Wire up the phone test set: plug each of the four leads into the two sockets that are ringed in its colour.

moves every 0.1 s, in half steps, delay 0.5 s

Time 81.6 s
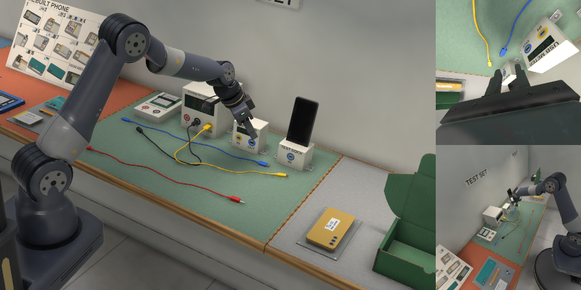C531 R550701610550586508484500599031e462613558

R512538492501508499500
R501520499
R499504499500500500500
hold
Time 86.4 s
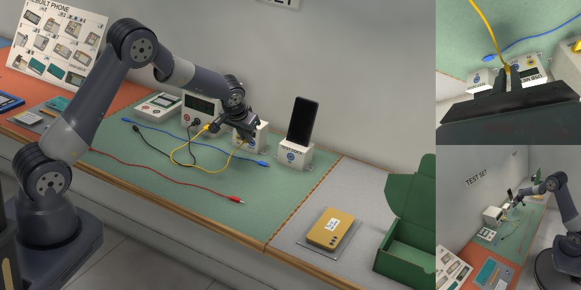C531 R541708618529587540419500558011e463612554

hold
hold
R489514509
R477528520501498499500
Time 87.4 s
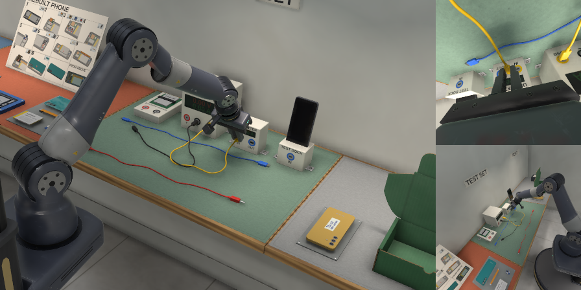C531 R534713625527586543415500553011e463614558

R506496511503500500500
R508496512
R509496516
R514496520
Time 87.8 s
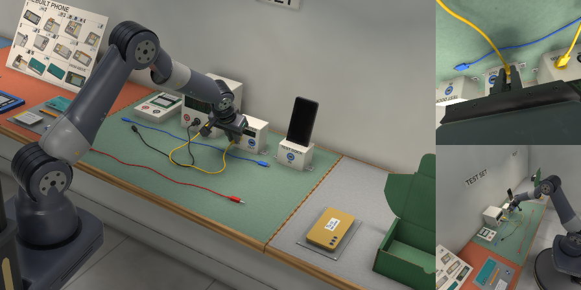C531 R534717630527586542415500553011e463616561

R514496523
R514496523
R516496525
R515498522
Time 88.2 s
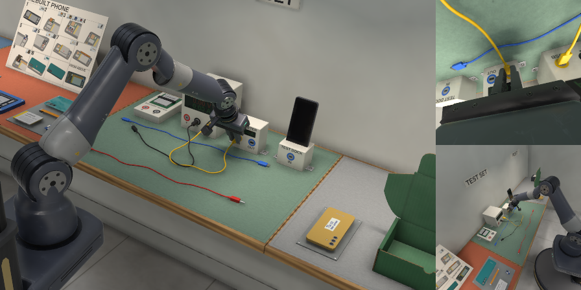C531 R534717631526587542415500553011e465617562

R508498512
R501498501
R499498499
R498498496
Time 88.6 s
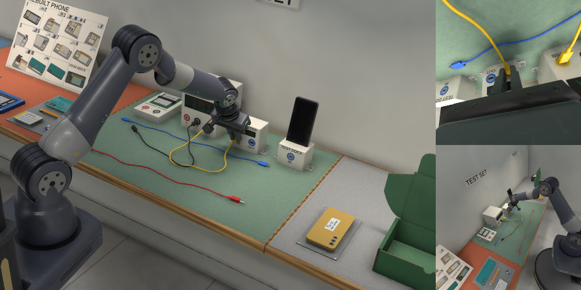C531 R535716632525588541415499553012e465619563

hold
hold
R497498497500500500514
hold
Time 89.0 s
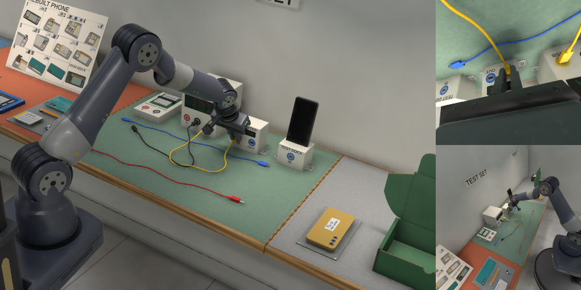C531 R535717632527586543415500553011e465617563

hold
hold
hold
hold
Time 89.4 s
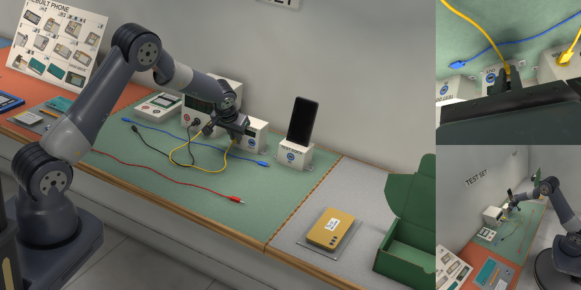C531 R535717632527586543415500553015e465617562

R495476488
R491456474500502500500
R495448466500516500503
R502450464500528500505
R511460467500534500500
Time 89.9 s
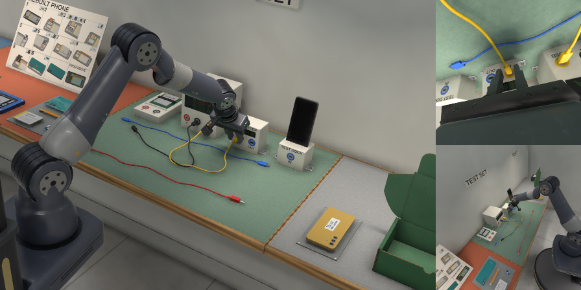C531 R535716632527586543415500553025e464617562

R519470469499536501504
R527480473499534501500
R533486475500534500504
R533492478500534500500
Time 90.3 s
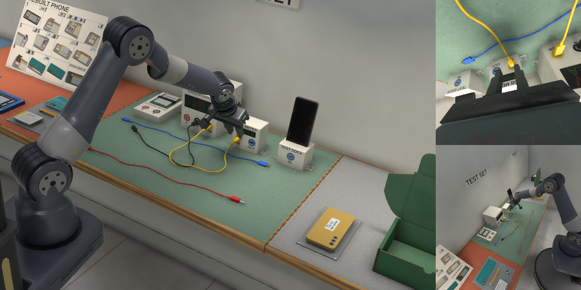C531 R534708626530586541420500560030e461612558

R533498481500534500503
R534502482500534500500
R534506480500534500504
R534510480500534500500
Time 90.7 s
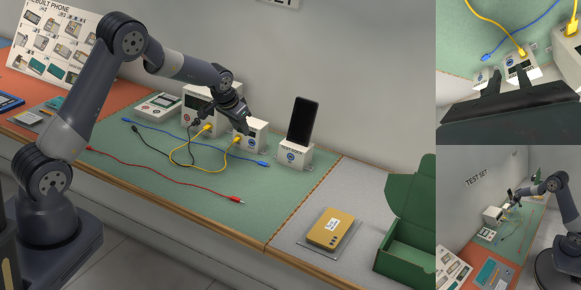C531 R539702620540586531438500579038e457609556

R532516483500534500500
R529528486500536500500
R525538487500534500500
R516540491500524500500
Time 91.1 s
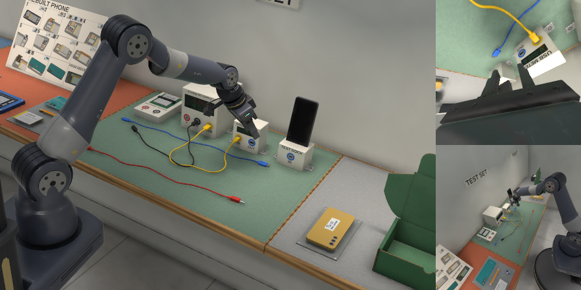C531 R547702616546586520461500592045e460611557

R507534495500512500503
R500520497500506500500
hold
R499498499
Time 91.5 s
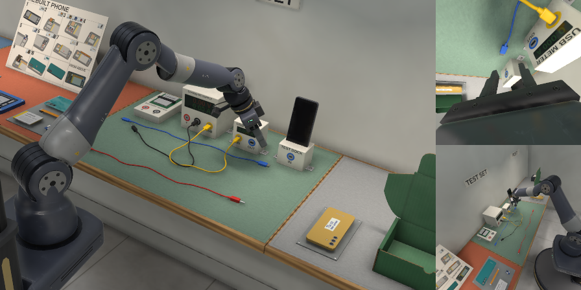C531 R554708612550587505490500599045e466618562

hold
hold
R499518499
R500536497500498500500
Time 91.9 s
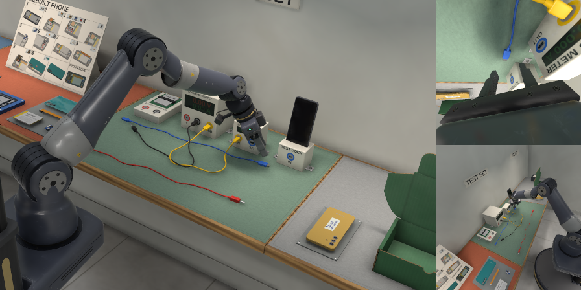C531 R555713611550587502496500600048e468621564

R500544497
R500538497
R499530499
R500522500
R499512499
hold
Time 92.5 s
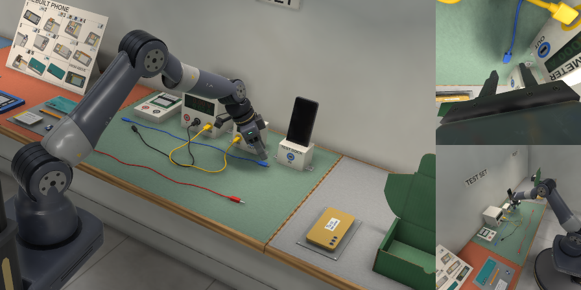C531 R555719611550587502495500600048e470623565

R499498499
hold
R499498499500500500460
R499498499500500500460
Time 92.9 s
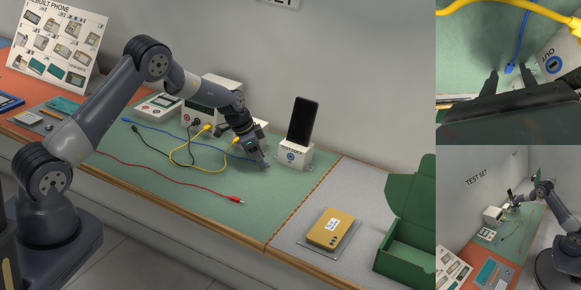C531 R555725611550587502495500600048e471626566

R499498499500500500460
R500498500500500500461
hold
hold
hold
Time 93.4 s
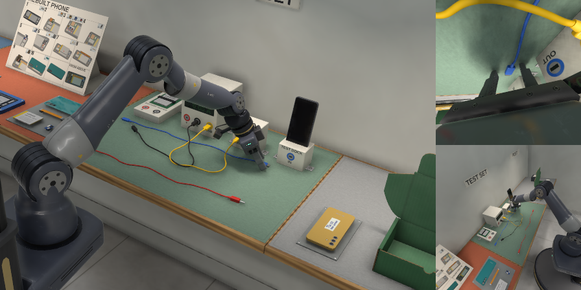C531 R555726611550587502495500600048e471626566

hold
hold
hold
R497476495500496500500
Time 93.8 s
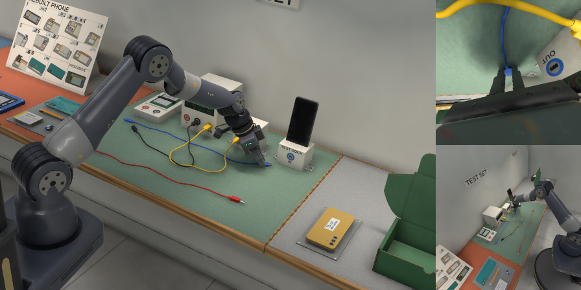C531 R555725611550587502495500600016e471626566

R495454490500488500500
R495450488500478500500
R494460486500468500500
R495466488500462500500
R497468489500462500500
R495470490500462500500
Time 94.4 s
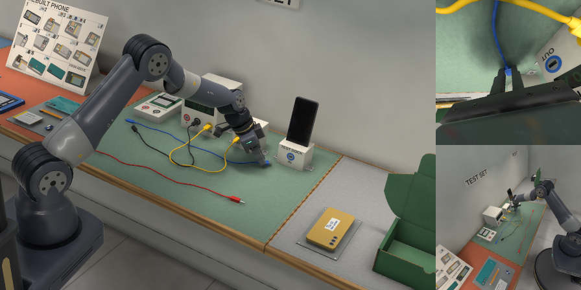C531 R555722611550587503493500600016e470625566

R494472492500462500500
R490478494500464500500
R487482497500462500500
R485488502500462500500
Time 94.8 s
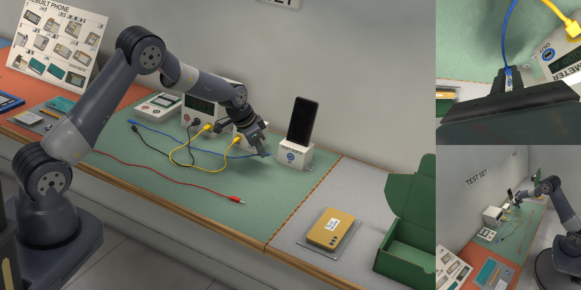C531 R554713608547587517465500594016e467616558

R484494509500462500500
R484500518500462500500
R487502523500464500500
R489504528501472499500
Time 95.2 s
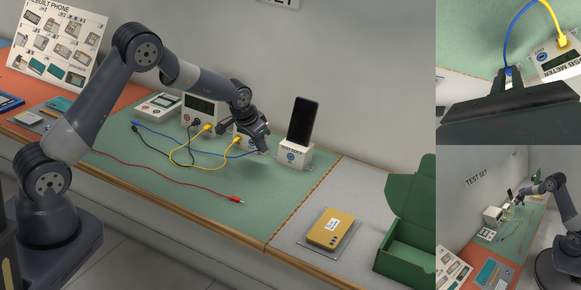C531 R553709607541587528443500582016e466614553

R489504528501482499500
R493500517
hold
hold
